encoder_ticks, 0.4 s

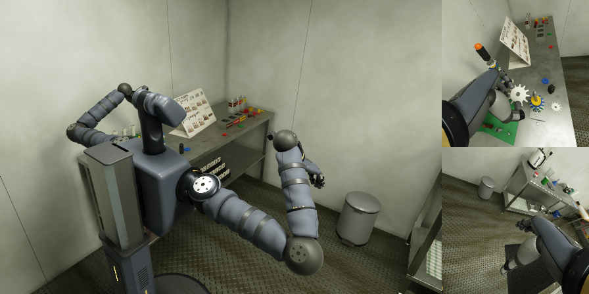R joints 113 98 -67 133 -95 108 -123, 330 -429 1085, 0 0 -100, 87 -50 0, 96, tips 15 -12 123, 21 106 124, 4 106 125, -13 107 122, -28 104 102. L joints 102 100 -71 105 87 -79 43, 432 528 1075, 17 -28 -95, -86 -51 0, 20, tips 18 -23 107, 17 -70 108, 6 -45 64, -10 -43 57, -22 -42 51. Torso joints 602. Base. Camera -431 -663 1613, 70 54 -46, 62 -78 2
3335,3163,1280,3562,966,3280,652,96,15,-12,123,21,106,124,4,106,125,-13,107,122,-28,104,102,3204,3182,1235,3247,3036,1145,2535,20,18,-23,107,17,-70,108,6,-45,64,-10,-43,57,-22,-42,51,602,0,0,2048

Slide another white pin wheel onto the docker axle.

3333,3166,1277,3564,964,3276,652,96,15,-12,123,21,106,124,4,106,125,-13,107,122,-28,104,102,3248,3192,1190,3256,3035,1146,2527,5,17,-28,105,18,-64,106,6,-45,63,-10,-43,56,-21,-41,51,604,0,0,2048
